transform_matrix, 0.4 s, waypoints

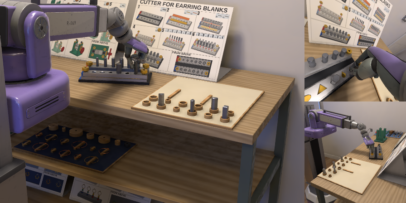R 690 3 70, 9 15 -98, 80 -60 -2, 0, tips 16 42 122, 16 64 122, 7 33 73, -8 29 66, -17 30 59. Base. Camera -864 -854 626, 83 42 -37, 45 -89 1
matrix: 0.593 0.800 0.090 0.690 0.786 -0.599 0.151 0.003 0.175 -0.019 -0.984 0.070; gripper: 0.000; thumb: 0.016 0.042 0.122; index: 0.016 0.064 0.122; middle: 0.007 0.033 0.073; ring: -0.008 0.029 0.066; little: -0.017 0.030 0.059
base: 0.000 0.000 0.000

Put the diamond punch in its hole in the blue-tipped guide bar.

matrix: 0.589 0.803 0.090 0.690 0.789 -0.596 0.150 0.004 0.174 -0.017 -0.985 0.067; thumb: 0.017 0.050 0.119; index: 0.017 0.057 0.122; middle: 0.007 0.033 0.072; ring: -0.008 0.029 0.064; little: -0.016 0.031 0.060
